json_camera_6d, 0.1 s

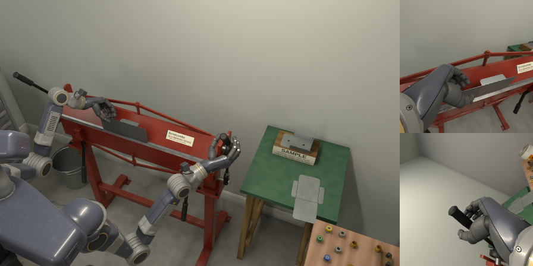R 95 21 1251, 30 -86 41, 94 20 -27, 40, tips 15 19 124, 21 74 125, 4 74 125, -12 75 121, -27 77 109. L -392 -69 1546, 55 74 38, -39 64 -66, 26, tips 15 -26 124, 21 -67 125, 4 -67 125, -12 -68 122, -28 -69 109. Base. Camera 1945, 0 -72 -69
{"right": {"position": [0.095, 0.021, 1.251], "rotation": [-0.150, -0.468, -0.871, 0.943, 0.196, -0.268], "gripper": 0.040, "thumb": [0.015, 0.019, 0.124], "index": [0.021, 0.074, 0.125], "middle": [0.004, 0.074, 0.125], "ring": [-0.012, 0.075, 0.121], "little": [-0.027, 0.077, 0.109]}, "left": {"position": [-0.392, -0.069, 1.546], "rotation": [0.733, -0.217, -0.644, -0.395, 0.636, -0.663], "gripper": 0.026, "thumb": [0.015, -0.026, 0.124], "index": [0.021, -0.067, 0.125], "middle": [0.004, -0.067, 0.125], "ring": [-0.012, -0.068, 0.122], "little": [-0.028, -0.069, 0.109]}, "base": [0.000, 0.000, 0.000]}

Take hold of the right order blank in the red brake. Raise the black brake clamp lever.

{"right": {"position": [0.100, 0.008, 1.257], "rotation": [-0.151, -0.468, -0.871, 0.943, 0.195, -0.268], "gripper": 0.039, "thumb": [0.015, 0.019, 0.124], "index": [0.021, 0.073, 0.125], "middle": [0.004, 0.074, 0.125], "ring": [-0.012, 0.075, 0.121], "little": [-0.027, 0.077, 0.109]}, "left": {"position": [-0.381, -0.055, 1.553], "rotation": [0.732, -0.213, -0.648, -0.401, 0.634, -0.661], "gripper": 0.018, "thumb": [0.015, -0.030, 0.124], "index": [0.021, -0.062, 0.125], "middle": [0.004, -0.062, 0.125], "ring": [-0.012, -0.063, 0.122], "little": [-0.028, -0.064, 0.109]}, "base": [0.000, 0.000, 0.000]}
